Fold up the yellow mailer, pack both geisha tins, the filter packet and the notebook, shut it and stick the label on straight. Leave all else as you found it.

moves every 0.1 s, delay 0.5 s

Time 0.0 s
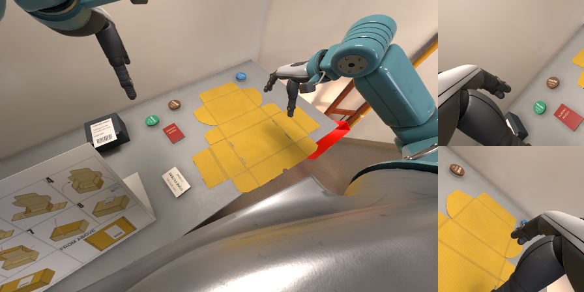C559 R545585340500600500459500591096t515488623i521606624m504606625e612573290 L453551321500600500541500409096t515512623i521394624m504394625e403534270 E476559

hold
B499497500
B497490501
B494481503
B490472505
B487463506
B485455506
B484449507
B482444508
B480440509
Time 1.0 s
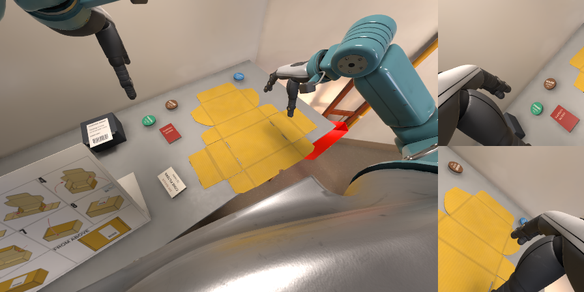C559 R545585340500600500459500591096t515488623i521606624m504606625e612573290 L453551321500600500541500409096t515512623i521394624m504394625e403534270 E476559

B479437509
B479437509
B480438509
B481440509
B482443509
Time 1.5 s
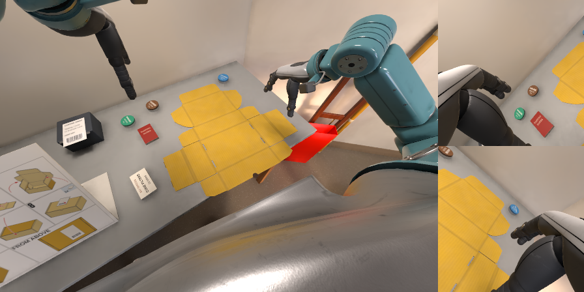C559 R545585340500600500459500591096t515488623i521606624m504606625e612573290 L453551321500600500541500409096t515512623i521394624m504394625e403534270 E476559

B483448508
B485454507
B487462505
B490470504
B493478503
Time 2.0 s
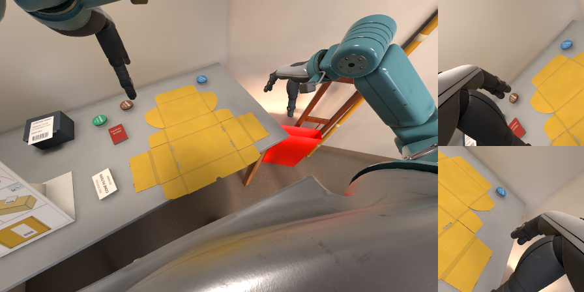C559 R545586340500600500459500591096t515488623i521606624m504606625e612573290 L453551321500600500541500409096t515512623i521394624m504394625e403534270 E476559

B496488502
hold
hold
hold
hold
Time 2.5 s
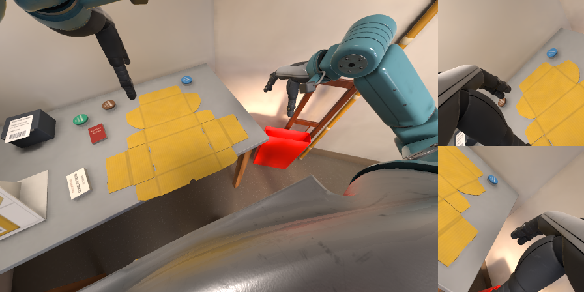C559 R545586340500600500459500591096t515488623i521606624m504606625e612573290 L453551321500600500541500409096t515512623i521394624m504394625e403534270 E476559

hold
hold
hold
hold
E501500
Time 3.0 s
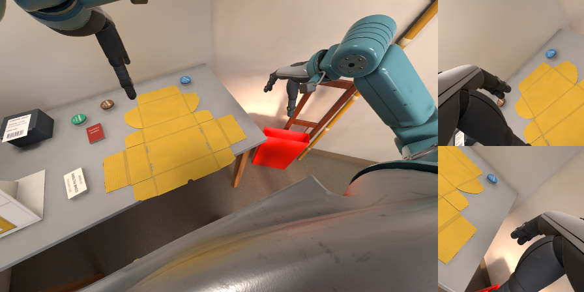C559 R545586340500600500459500591096t515488623i521606624m504606625e612573290 L453551321500600500541500409096t515512623i521394624m504394625e403534270 E476559

E514498
E541494
E572489
E592486
E591486
E569490
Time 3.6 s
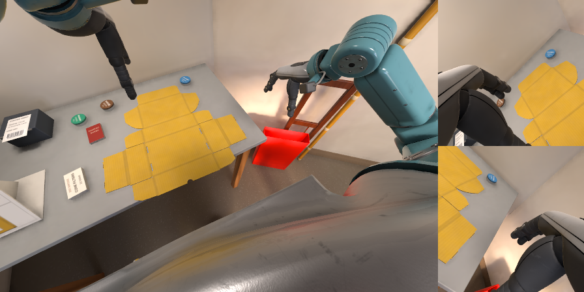C559 R546586340500600500460500592096t515488623i521606624m504606625e613573288 L454551321500600500539500408096t515512623i521394624m504394625e404534272 E477559

hold
hold
hold
hold
hold
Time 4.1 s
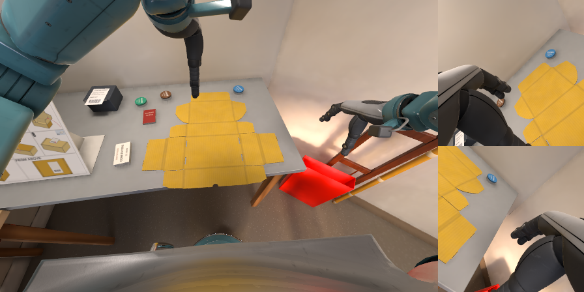C555 R586587310500600500501500600096t515488623i521606624m504606625e626574236 L494552331500600500499500400096t515512623i521394624m504394625e428536306 E501556

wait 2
Lm500501500
Li498500500m500515500
Li496500500m500547485
Li495500500m501556465
Li496500500m502544453
Lm502520462
hold
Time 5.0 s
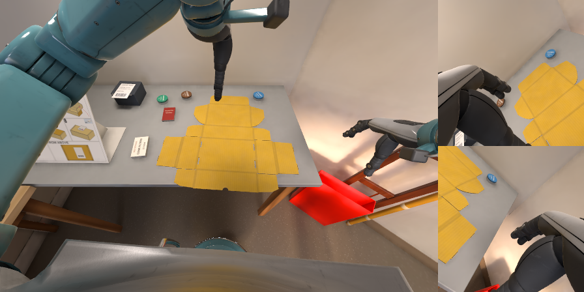C555 R590587305500600500507500600096t515488623i521606624m504606625e626574229 L500552331500600500493500400096t515512623i521394624m504394625e432536310 E504555

hold
hold
Rm500499500
Ri498500500m500485500
Ri496500500m500453485
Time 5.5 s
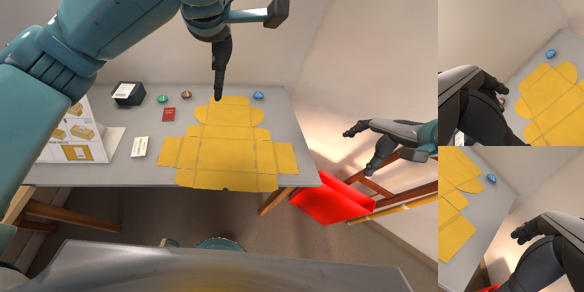C555 R590587305500600500507500600096t515488623i521606624m504606625e626574229 L500552331500600500493500400072t515512623i516395624m506456578e432536310 E504555

Ri495500500m501444465
Ri496500500m502456453
Rm502480462
hold
hold
hold
